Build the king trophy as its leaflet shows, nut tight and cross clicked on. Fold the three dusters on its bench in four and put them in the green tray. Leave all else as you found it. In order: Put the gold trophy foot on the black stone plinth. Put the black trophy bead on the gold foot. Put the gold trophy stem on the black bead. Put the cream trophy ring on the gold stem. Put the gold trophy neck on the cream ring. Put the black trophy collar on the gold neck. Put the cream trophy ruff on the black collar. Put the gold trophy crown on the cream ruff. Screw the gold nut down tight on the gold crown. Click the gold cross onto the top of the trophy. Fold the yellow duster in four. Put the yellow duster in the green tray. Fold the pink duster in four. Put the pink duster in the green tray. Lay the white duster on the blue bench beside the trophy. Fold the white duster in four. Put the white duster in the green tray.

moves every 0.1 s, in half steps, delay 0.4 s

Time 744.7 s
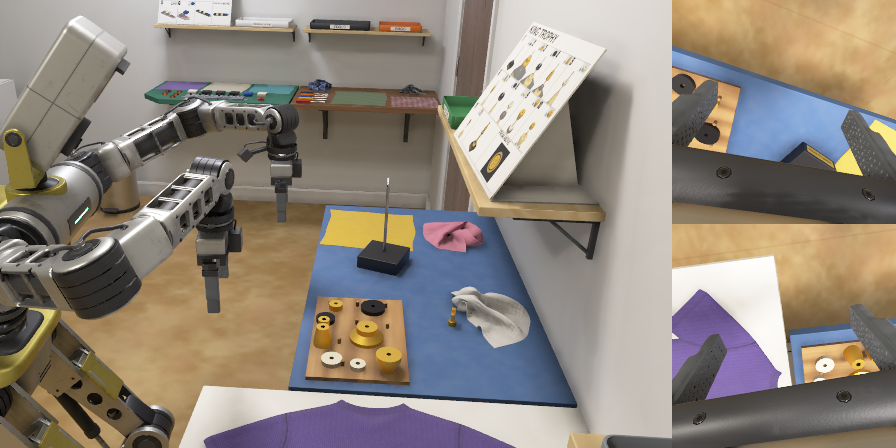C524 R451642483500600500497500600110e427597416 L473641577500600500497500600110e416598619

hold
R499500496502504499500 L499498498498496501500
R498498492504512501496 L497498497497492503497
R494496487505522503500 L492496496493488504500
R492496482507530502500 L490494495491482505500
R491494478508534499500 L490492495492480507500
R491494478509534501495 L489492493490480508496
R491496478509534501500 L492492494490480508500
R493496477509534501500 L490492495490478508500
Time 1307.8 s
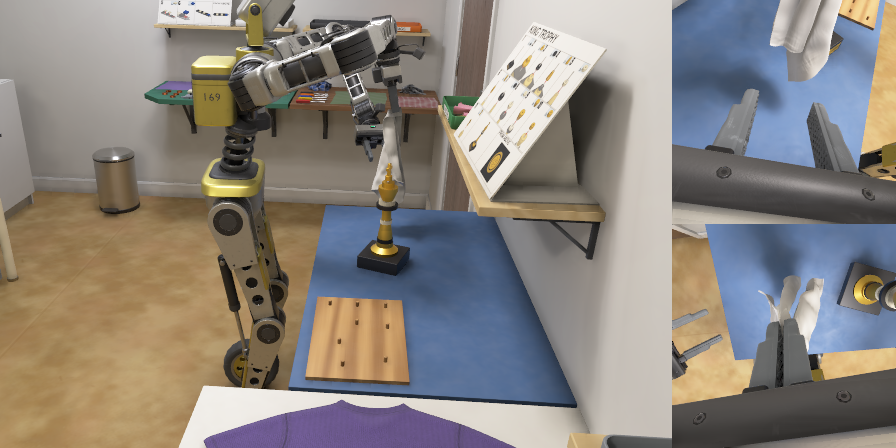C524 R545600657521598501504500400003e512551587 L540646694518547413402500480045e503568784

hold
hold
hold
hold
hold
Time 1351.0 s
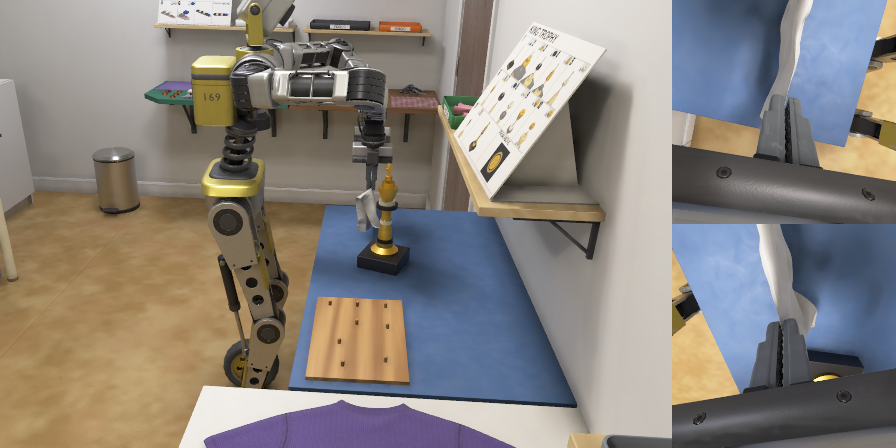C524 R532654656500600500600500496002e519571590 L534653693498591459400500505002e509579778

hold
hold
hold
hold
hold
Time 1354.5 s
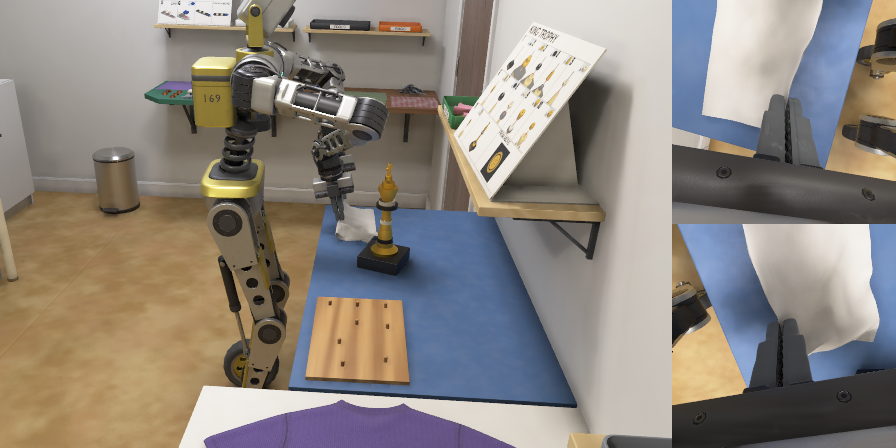C524 R508682656523597499597477496002e522594600 L511681693519589458403523504002e500603782

hold
R498502501 L498502501
hold
R500500500
R500500500500500500510 L500500500500500500509
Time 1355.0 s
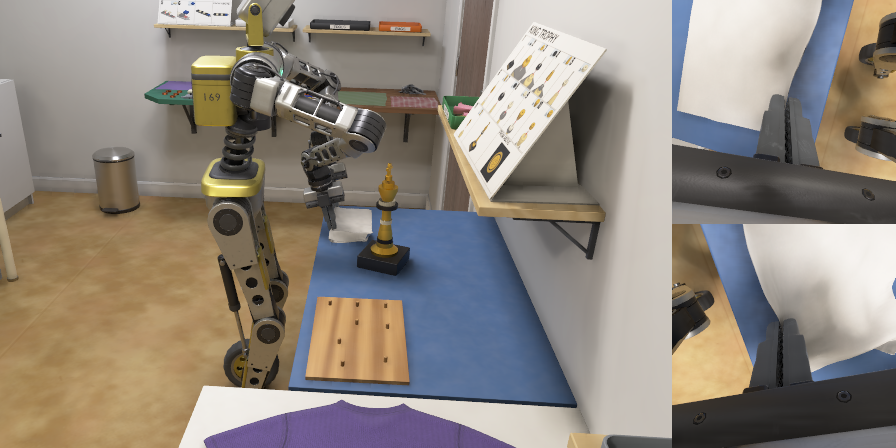C524 R504687656526597499597474496002e521599601 L506686692522588458403526504002e498608781

R499498498500500500509 L498498501
R496494499500500500518 L496494501500500500511
R494484500 L494486500501500502500
R494474502499500504512 L496474499501500504506
R500466500501500508500e506466494 L500466500502500506500
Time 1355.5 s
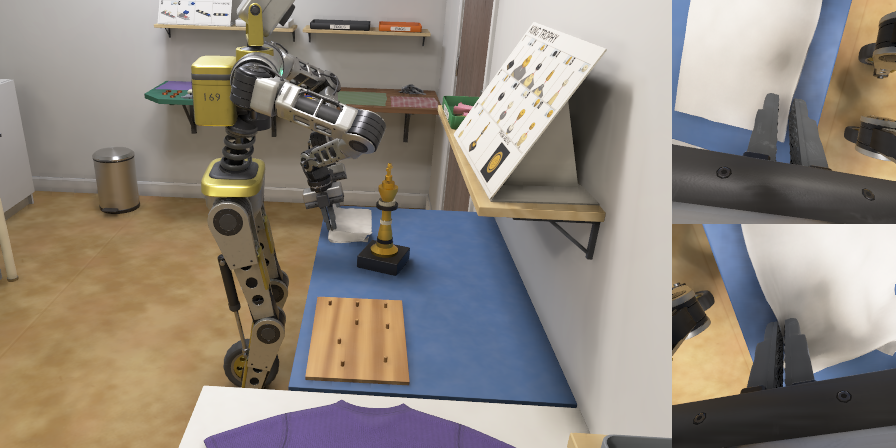C524 R504687656526597499597474496011e521599601 L506686693522588458403526504011e497608782

R504462501501502508508 L505458503501498508506
R511460501503512510500 L513448519500490513500e504450518
R513460502506524513504 L517442539501482515500e490438533
R516466503506530511500 L519446553501474515500
R516474503505532509505 L522454560502470512505
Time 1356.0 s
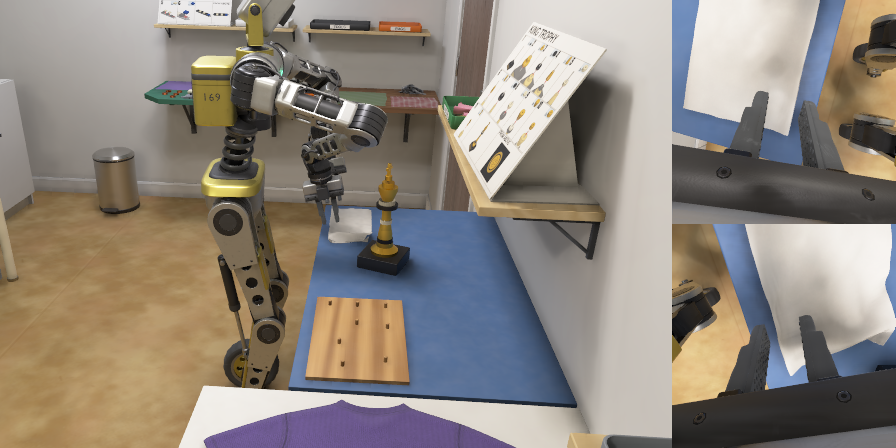C524 R504679656520598499598479494036e522593600 L506677693517589458402520503034e499603783

R516480503507534508500 L523456564501468510500
R514484504506534506503 L521456565501468510500
R512486505506532506500 L522458567501468510500
R513486506506532504504 L521458565501468510504
R513486506506534504500 L519462559503470510500
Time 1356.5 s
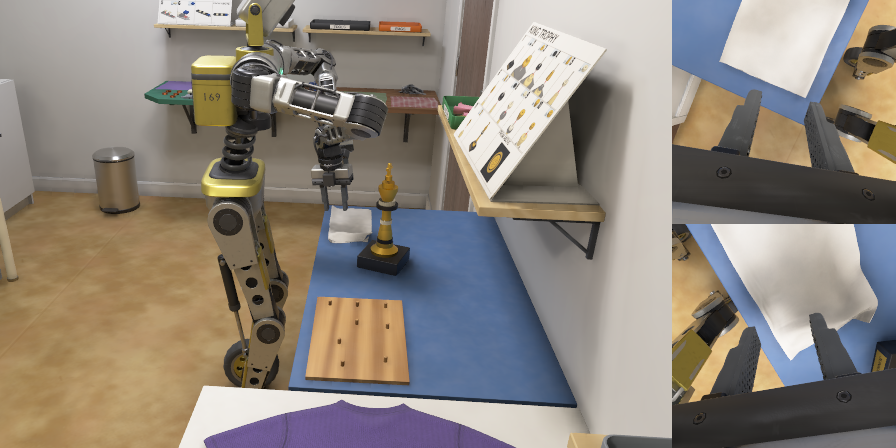C524 R507671656512599500594489468045e520588593 L511664707517591463403510480039e490589794

R513486506505534503500e498496494 L517466551502474508500
R513488506505534503500e499496496 L515474539502480506500
R513488508504534501505 L510482530501486504500
R514490510504534501500 L506490517501492502500
R512490511503534501500 L502498506501498502500
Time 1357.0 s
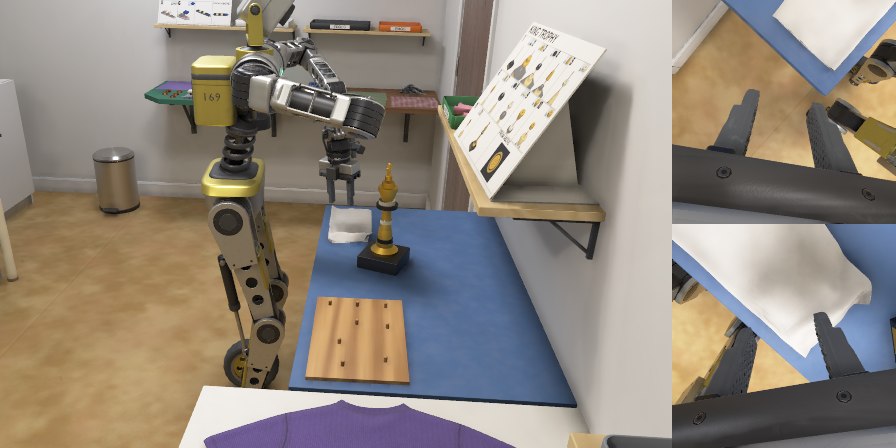C524 R511667658508600503579496439052e519588590 L516653724518593469412502453043e474582802

R510492511502534499500
R510492511504534499504
R511492513501534497500
R510492511501534497500
R511492513501534497500
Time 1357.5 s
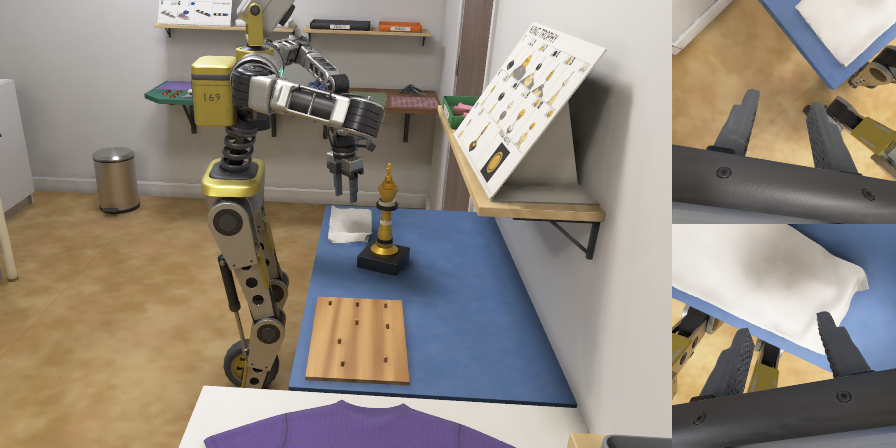C524 R514664661508600504553499415061e519589590 L518651728518594471415500447043e471581803

R511494513501534497503
R509494514501534497500e507498517
R509494514501532497500e507496517
R508494512501530497500e505504515
R508496510499526498500
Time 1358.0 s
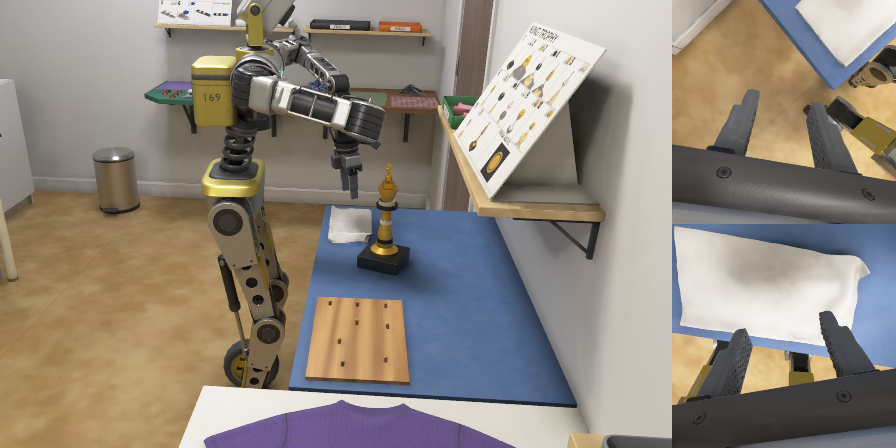C524 R517662664511599502525499403064e520591593 L518651728518594471415500447043e471581803

R506496506499520498500
R504496505501514497503
R503498503499508498500
R501500502500502500500
L500500500
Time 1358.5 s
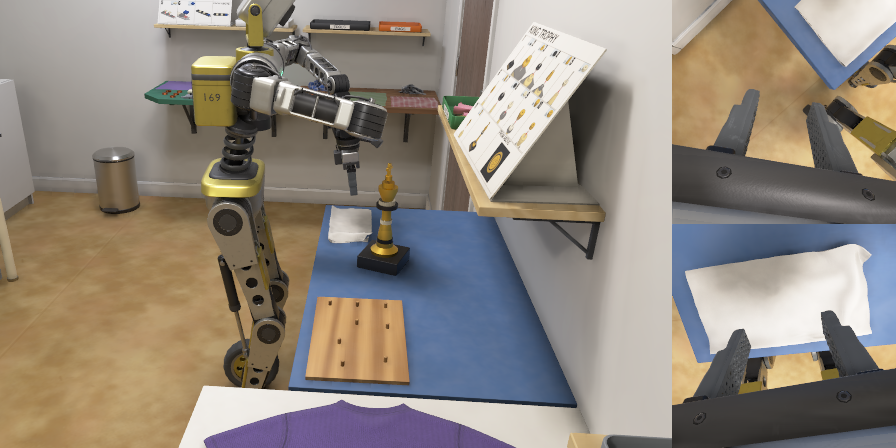C524 R519661667513599500499500400064e521592597 L518651728518594471415500447043e471581803

hold
hold
hold
Re503486503
Re508468510
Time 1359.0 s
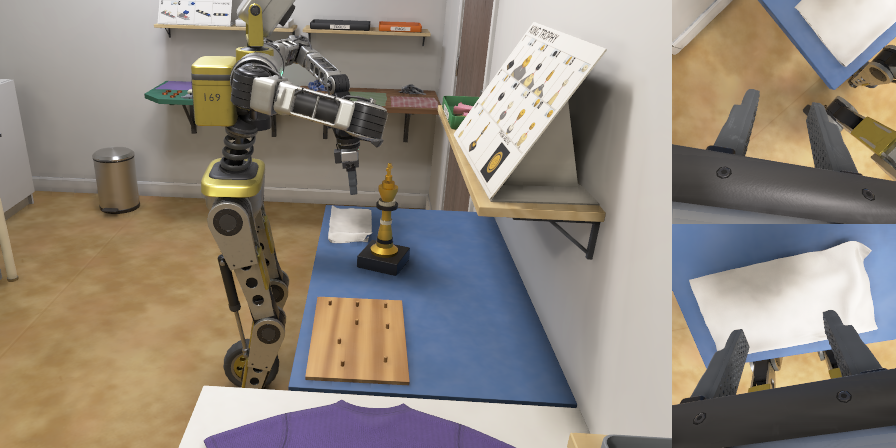C524 R519661668514599499496500400067e522592598 L518651728518594471415500447043e471581803

Re509458516
Re509456514
Re506468511
hold
hold
hold
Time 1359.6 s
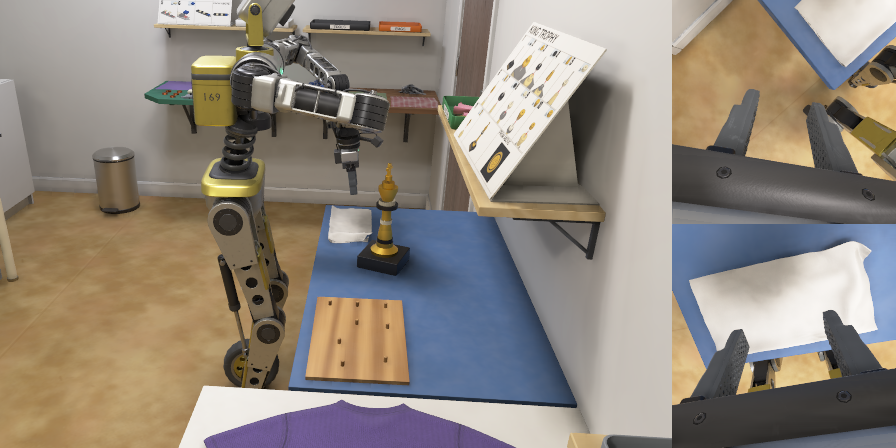C524 R519661668514599499496500400067e523584600 L518651728518594471415500447043e471581803

R500506500
R500514500501500502500
R499524503499500504500
R499528503499500504500
R499530503501500504500
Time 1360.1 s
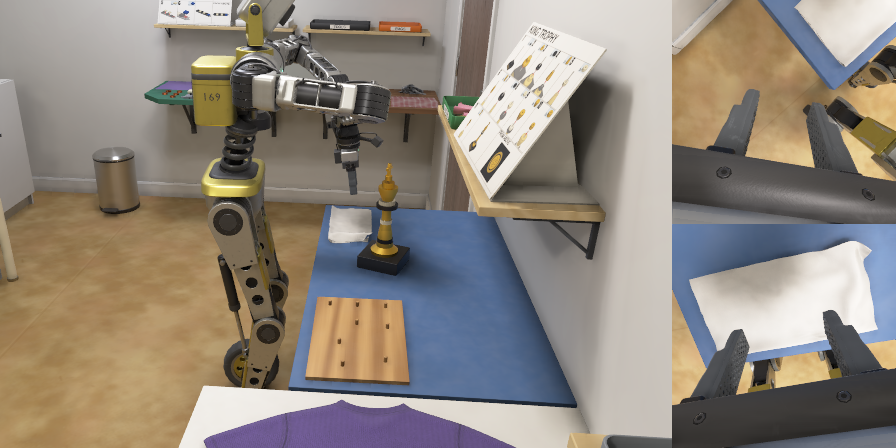C524 R519661668514599499496500400067e524582601 L518651728518594471415500447043e471581803

R499530503501500504500
R499530503499500504500
R497530503499500504500
R499530503501500504500
R498530501501500504500
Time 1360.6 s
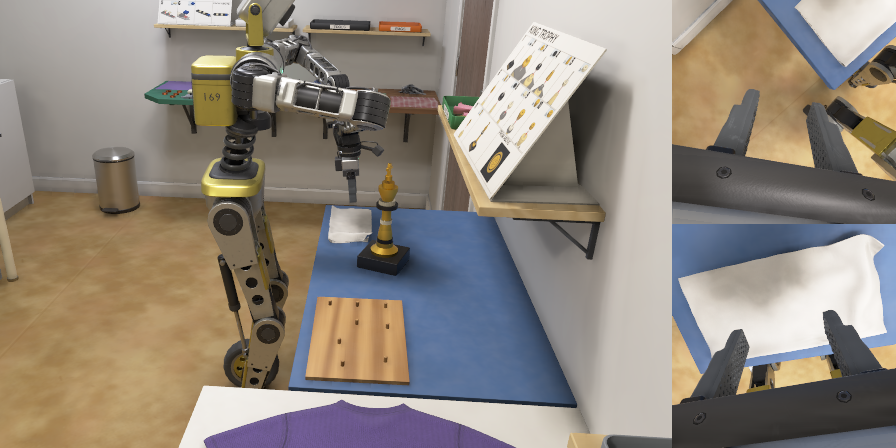C524 R519669668510599500496500400067e523588602 L518651728518594471415500447043e471581803

R498530501
R499530503499500504500e501510508
R499528503499500504500
R499528503501502504500
R496530501501502504500
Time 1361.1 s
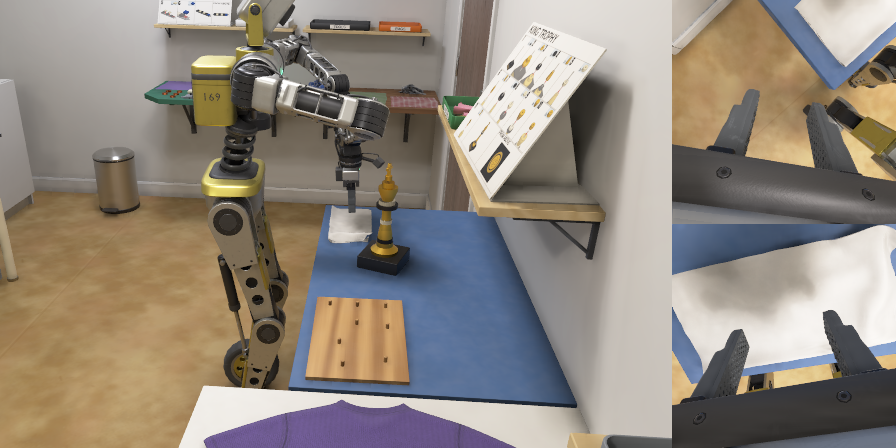C524 R519677669506600500496500400067e523593603 L518651728518594471415500447043e471581803

R499530503501500504500
R499526503499500504500
R499522503
R499518503501500502500
R498514501
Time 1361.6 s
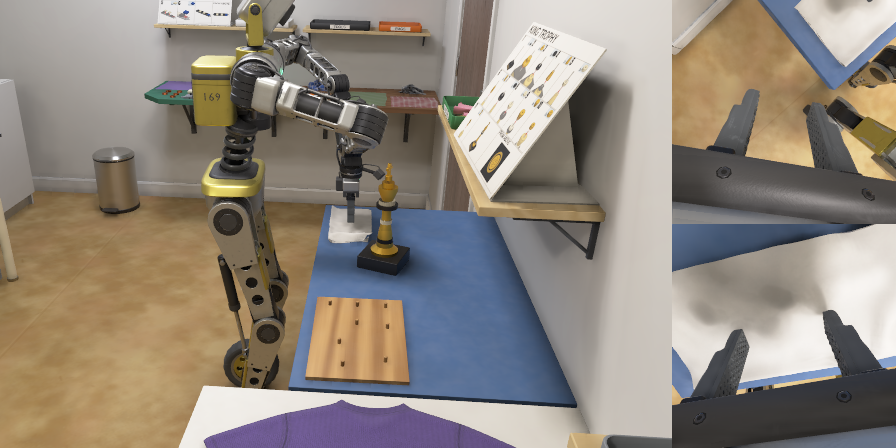C524 R518685669502600500495500400067e522597605 L518651728518594471415500447043e471581803

R500506500
hold
R500500500500500500497
hold
hold
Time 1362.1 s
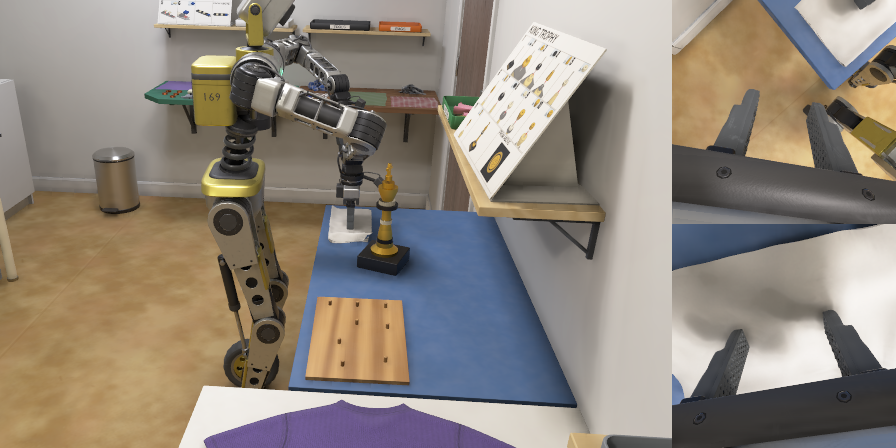C524 R518690670500600500495500400067e522600606 L518651728518594471415500447043e471581803

hold
hold
R500502500
R500504500
R500508500500500500503
R500510500
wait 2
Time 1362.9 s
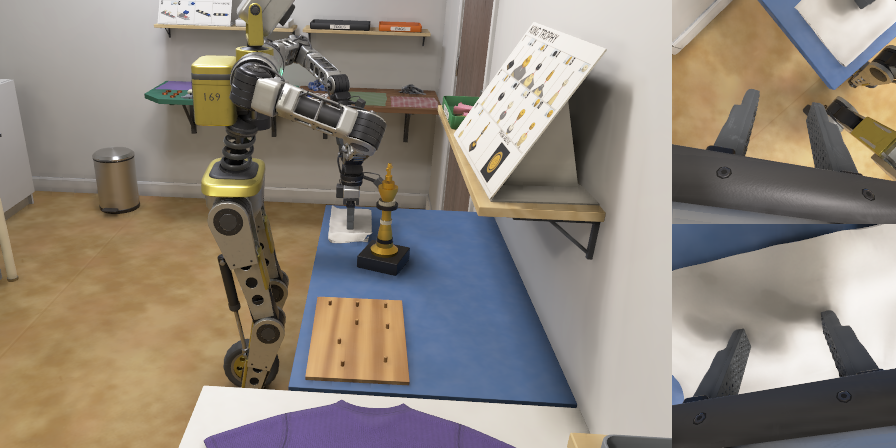C524 R518690670500600500495500400064e522601607 L518651728518594471415500447043e471581803

R499508498500500500494
hold
hold
hold
R499506498501500502495
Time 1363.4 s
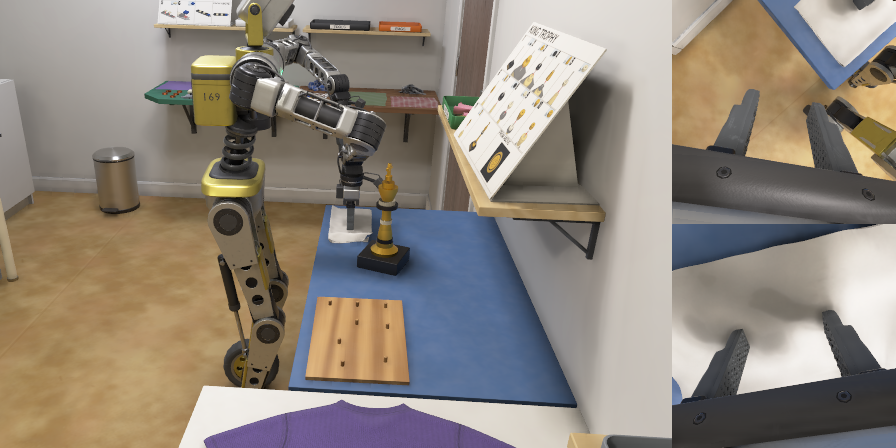C524 R518690670500600500495500400061e522601607 L517651728518594471415500447043e471581803

hold
R500508500
hold
R499508498500500500495
hold
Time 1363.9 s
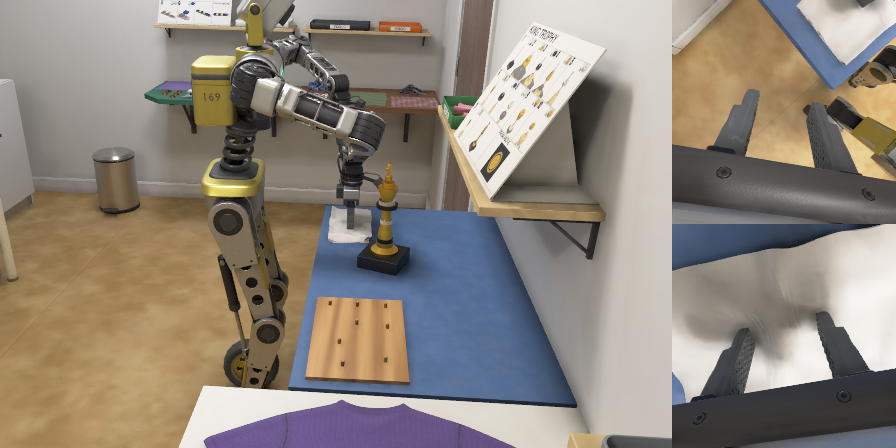C524 R518690670500600500495500400056e522601606 L517651728518594471415500447043e471581803

hold
hold
R499508498500500500495
hold
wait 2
R499508498500500500494
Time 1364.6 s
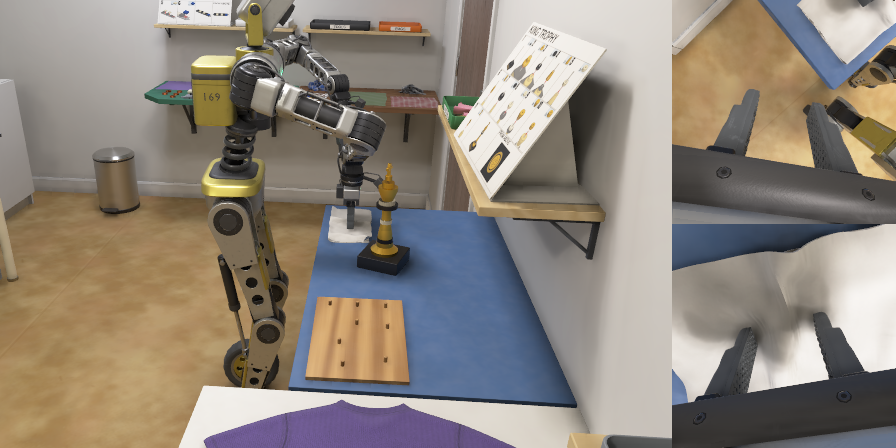C524 R518690670500600500495500400047e522601607 L517651728518594471415500447043e471581803

hold
hold
hold
R499508498500500500495
hold
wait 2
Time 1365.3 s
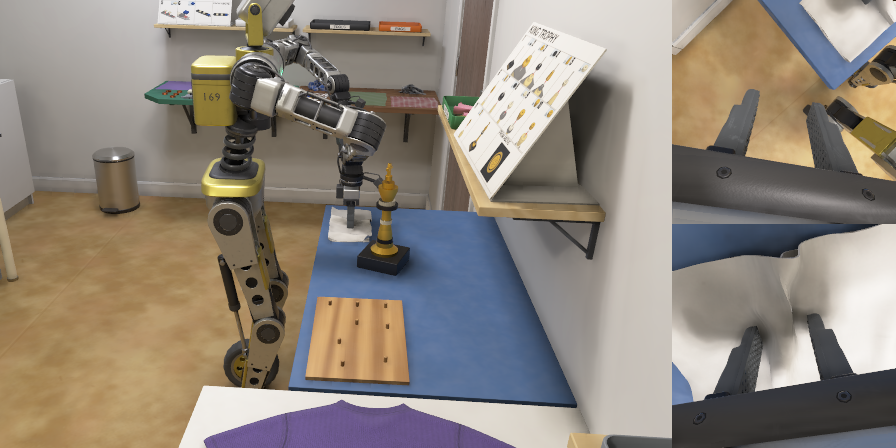C524 R518690670501600500495500400041e522601607 L517651728518594471415500447043e471581803

R499508498501500502495
hold
hold
hold
R499508498498500501495
hold
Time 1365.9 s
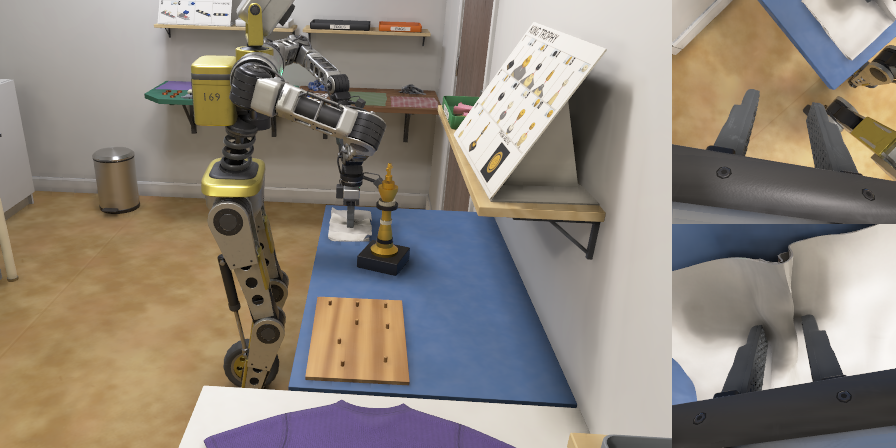C524 R518690670500600500496500400032e522601606 L517651728518594471415500447043e471581803

hold
hold
R499508498500500500495
hold
R499510498
hold
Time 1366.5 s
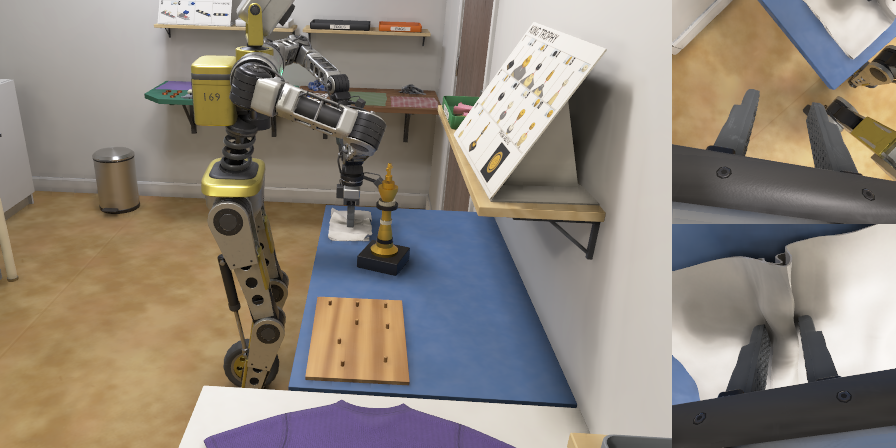C524 R518690670500600500496500400027e522601607 L517651728518594471415500447043e471581803

R499508498500502500495
hold
hold
hold
R499508498500500500494
hold
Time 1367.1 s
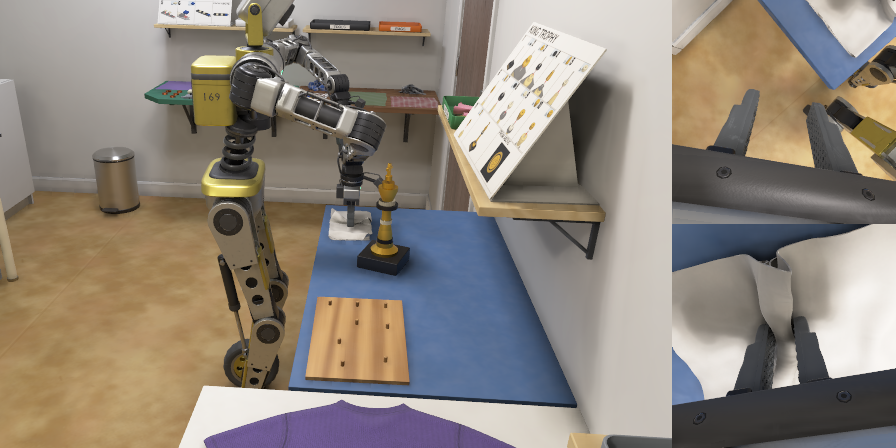C524 R518690670500600500495500400019e522601607 L517651728518594471415500447043e471581803

hold
hold
R499508498501500502495
hold
hold
hold
